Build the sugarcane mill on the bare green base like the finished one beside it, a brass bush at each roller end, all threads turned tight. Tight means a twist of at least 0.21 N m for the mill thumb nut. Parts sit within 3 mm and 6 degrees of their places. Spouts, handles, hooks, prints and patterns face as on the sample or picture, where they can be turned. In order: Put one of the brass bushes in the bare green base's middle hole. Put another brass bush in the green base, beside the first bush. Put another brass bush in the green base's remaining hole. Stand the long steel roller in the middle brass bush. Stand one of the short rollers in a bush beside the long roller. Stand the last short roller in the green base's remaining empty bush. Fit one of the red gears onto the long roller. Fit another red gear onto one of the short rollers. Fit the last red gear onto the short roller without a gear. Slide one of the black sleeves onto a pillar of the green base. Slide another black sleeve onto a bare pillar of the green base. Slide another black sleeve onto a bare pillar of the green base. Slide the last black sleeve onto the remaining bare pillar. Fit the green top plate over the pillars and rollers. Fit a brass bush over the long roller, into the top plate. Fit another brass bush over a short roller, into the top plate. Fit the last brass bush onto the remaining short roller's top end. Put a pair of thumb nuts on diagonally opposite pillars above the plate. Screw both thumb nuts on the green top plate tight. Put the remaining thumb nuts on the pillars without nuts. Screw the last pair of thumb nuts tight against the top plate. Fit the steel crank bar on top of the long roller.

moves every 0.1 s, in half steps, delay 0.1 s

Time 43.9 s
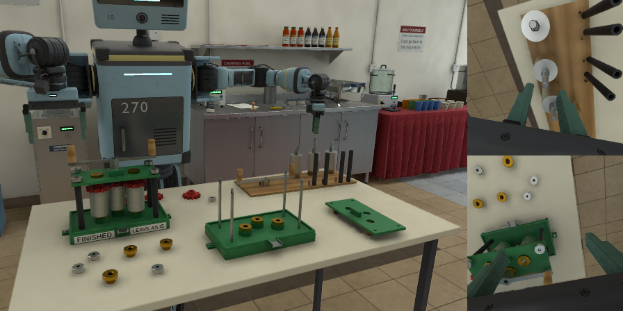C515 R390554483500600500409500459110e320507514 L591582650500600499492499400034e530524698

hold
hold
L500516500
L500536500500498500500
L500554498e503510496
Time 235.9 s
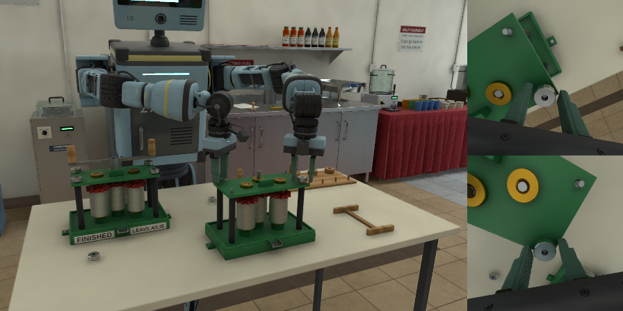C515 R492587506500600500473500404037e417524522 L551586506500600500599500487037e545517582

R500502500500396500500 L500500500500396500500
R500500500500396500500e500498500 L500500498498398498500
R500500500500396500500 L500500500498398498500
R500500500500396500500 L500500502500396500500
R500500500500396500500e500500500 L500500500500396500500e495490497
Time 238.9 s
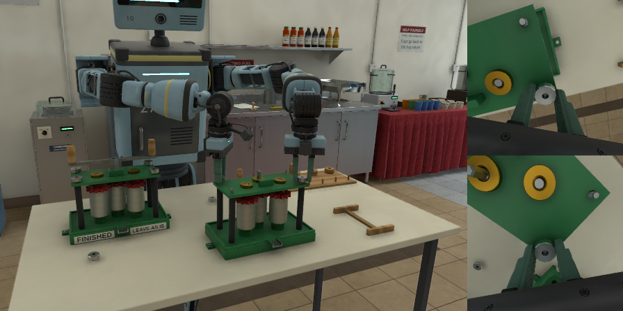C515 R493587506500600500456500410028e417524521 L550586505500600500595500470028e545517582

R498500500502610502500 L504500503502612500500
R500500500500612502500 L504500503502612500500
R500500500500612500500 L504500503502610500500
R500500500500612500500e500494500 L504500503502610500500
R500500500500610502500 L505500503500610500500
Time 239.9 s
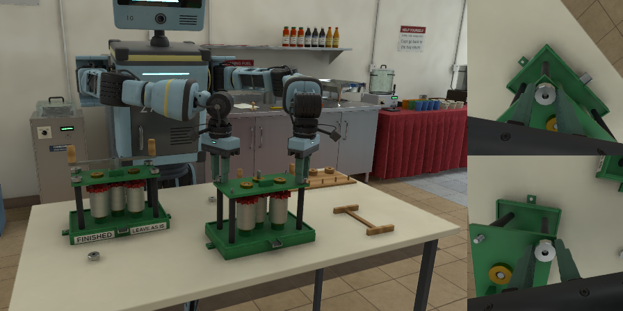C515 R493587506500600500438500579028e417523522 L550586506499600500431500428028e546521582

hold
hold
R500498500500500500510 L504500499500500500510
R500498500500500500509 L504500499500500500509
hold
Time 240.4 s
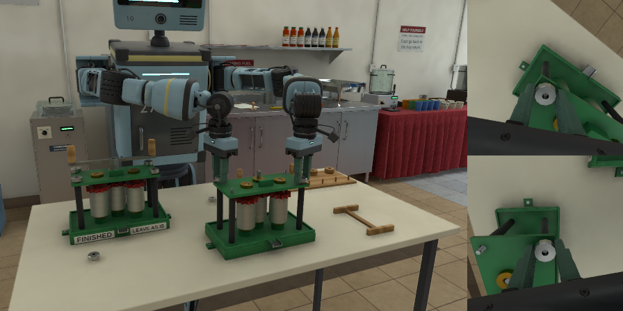C515 R493587506500600500442500581037e417523522 L551586506499600500428500431038e546521582

hold
R500502500502476500500 L500500500500476498500
R500502500500434500500 L500500500500434498500e498490500
R500500500500406500500 L500500500500406500500
R500498500500398500500 L500498500500396500500
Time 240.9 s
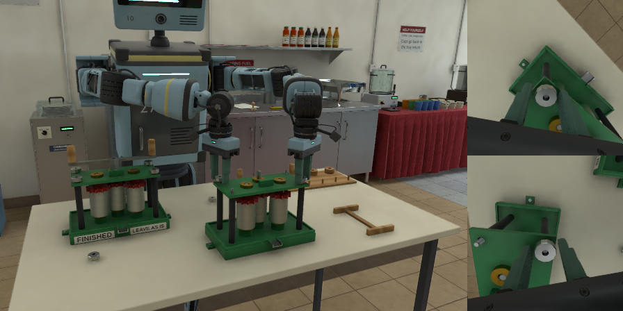C515 R493587506500600500419500558037e417523522 L551586506500600500453500412037e546520582

R500500500500398500500e500500502 L500500500500396500500
R498502500500396500500 L500500500500396500500
R500500500500396500500 L500500500498396500500
R500502500502396500500e500502500 L498502500500398498500
R500500500502396500500 L500500500500398500500
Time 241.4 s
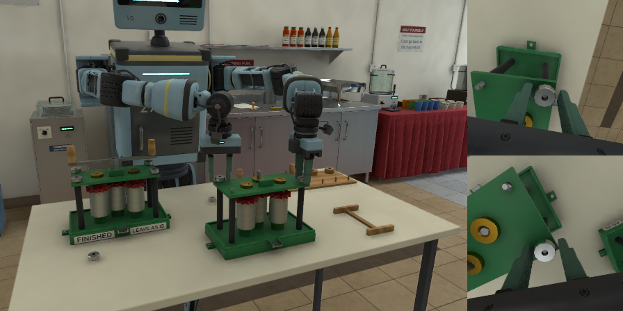C515 R492587506500600500406500466037e417524522 L550587506500600500548500412037e546519582

R500498500500396500500 L500498500500396500500
R500500500500396498500e498500500 L502498500500396500500e496488499
R500500500500396498500 L500500500500396498500
R500500500500398500500 L500500500500398498500
R500502502500396500500 L498502500500396500500
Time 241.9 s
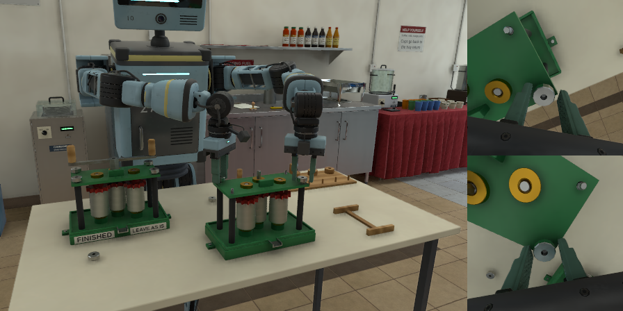C515 R492587506500600501476501403037e417525522 L550586506500600501600500490037e545517581

R502500500500396500500e500496500 L500500500498396500500
R500500498500396500500 L500498500498396500500
R500498500500396500500 L500498500500396500500
R500498500500396498500 L500500500500396500500
R500500500500396498500e498498500 L500502500500396500500
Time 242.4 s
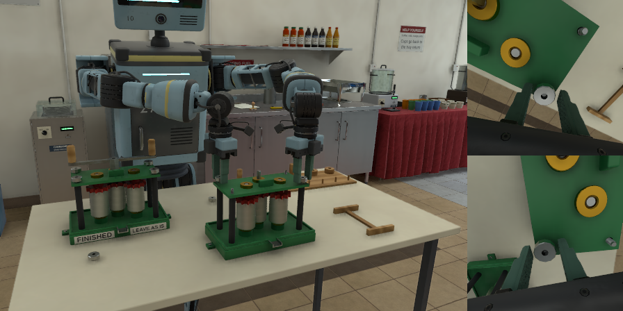C515 R493587506500600501568501426037e417525522 L550586506500600500564500577037e545516582

R500502500500396500500 L500500500500396500500
R500500500500396500500 L500498500500396500500e491488494
R500502500500396500500 L500500500500396500500
R500500500500396500500 L500498498500396498500
R500502502500398500500e498498498 L498502500500398500500
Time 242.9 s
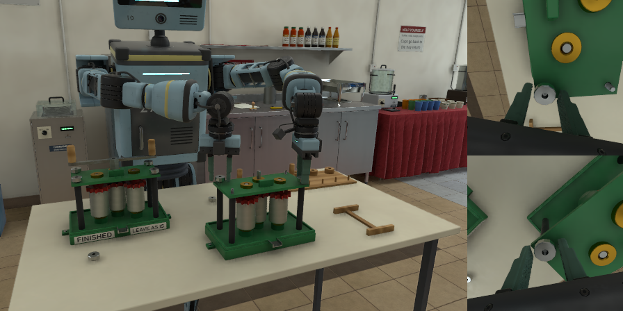C515 R493587506500600501599500515037e418526522 L551586506500600500471500596037e543513581

R500500500500420498500 L500502500500420500500
R500498498500460498500 L502500502500460500500
L500498500
hold
R500500500500500500463 L500500500500500500463
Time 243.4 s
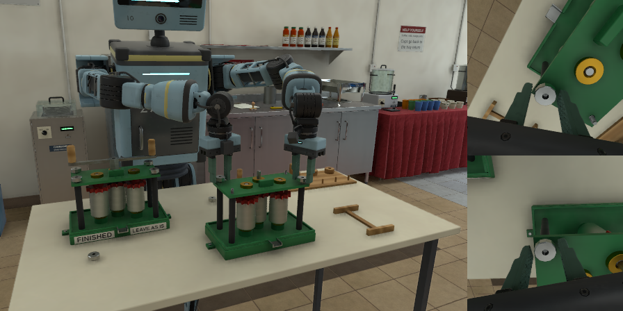C515 R493587506500600501581499558037e417525522 L551586506500600500431500572037e543513581

L500500500
hold
hold
R498500500500526502500 L500500500500526500500
R498500500500570502500 L500500500500570500500
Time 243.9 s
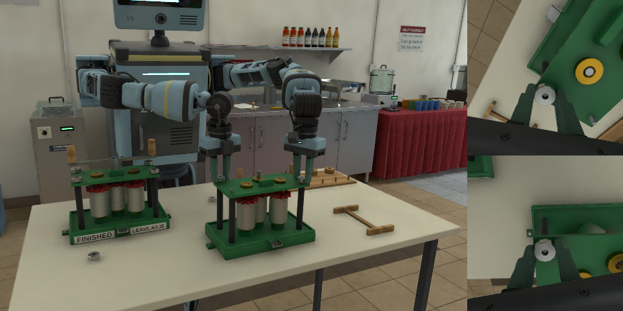C515 R493587506500600501583499556028e417525522 L550586506500600500433500574028e544513581

R498500500500600500500e500496500 L500500500500600500500
R498500500500610502500 L500500500502610500500
R500500500500612502500 L500500500502612500500
R500500500500612502500 L500500500500610500500
R500500500500610502500e500494498 L500500500500610500500
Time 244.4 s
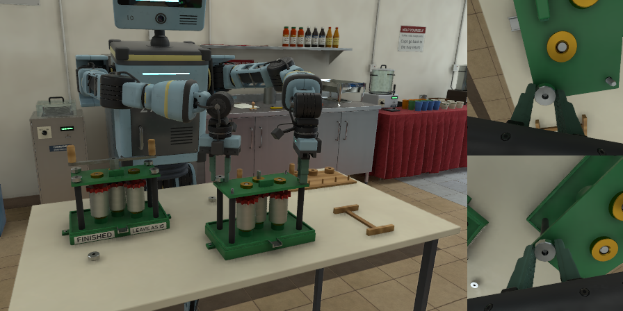C515 R493587506500600501594500465028e417526522 L550586506500600500521500598028e544515581

R500500500500610502500 L500500500502610500500
R500500500500610502500 L502500502500610500500
R500500500500612500500e502496502 L502500502500612500500e500502502
R500500500500610500500 L502500502502610500500
R500500500500610500500 L502500502502610500500
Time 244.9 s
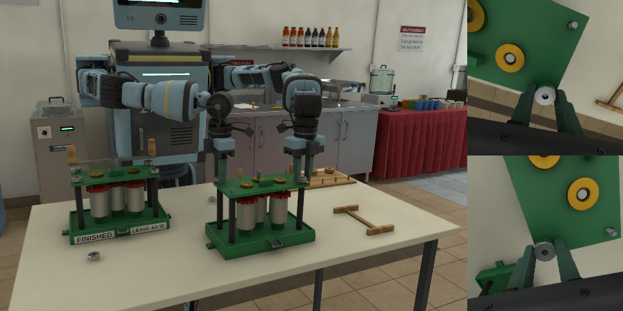C515 R492587506500600500517500401028e417524522 L550586506500600500595500531028e545517582

R500500500500610500500 L502500502502610500500
R500500500500610500500e502494498 L502500502500610500500
R500500500500612500500 L502502502500610500500
R500500500500612502500 L502502502502610500500
R500500498500610502500 L504502503502610500500
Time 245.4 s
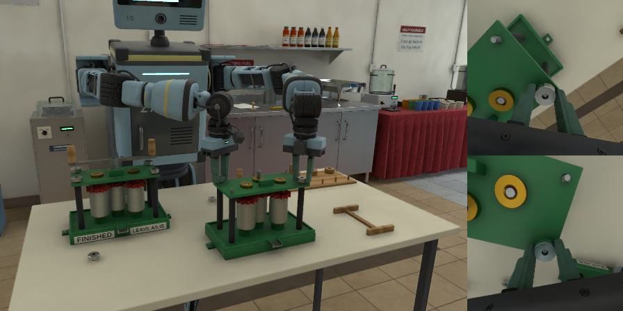C515 R493587506500600500423500436028e417524522 L550586506500600500574500433028e546519582

R500500498500610500500e500494500 L504502503502610500500
R500500498500610500500 L504502503502610500500
R500500498500612502500 L504502503502612500500
R498500498500586500500 L504502501500586500500
R498500498500542500500 L504502501500540500500
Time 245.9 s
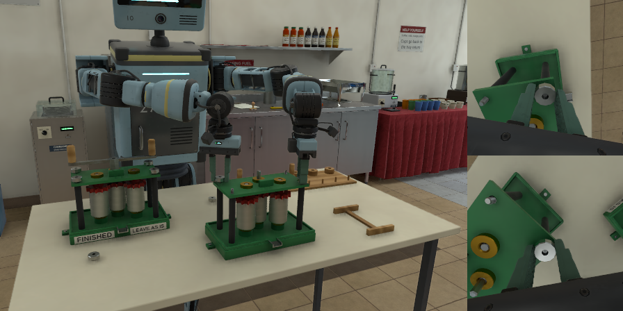C515 R493587506500600501405500531028e417524522 L550586506499600500482500402028e546520582

L504500501502510498500
hold
hold
R498500498500500502510 L504500501500498498510
R498500498500500502509 L504500501500498498509
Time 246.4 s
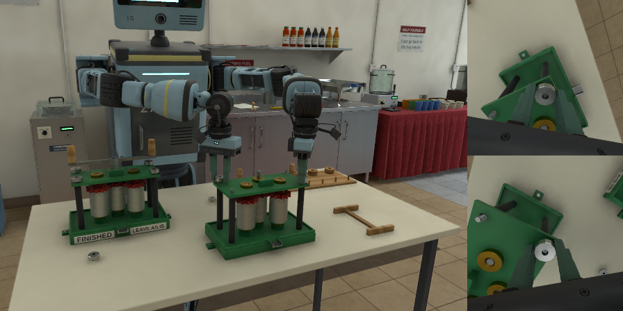C515 R493587506500600501409500541029e417524522 L550586506499600500472500404028e546520582

hold
R502500502
R502498502500476500500e500492500 L498500500500476500500
R500498500500434498500 L498500500500436500500e498490498
R500500500500406500500 L500500500500406500500
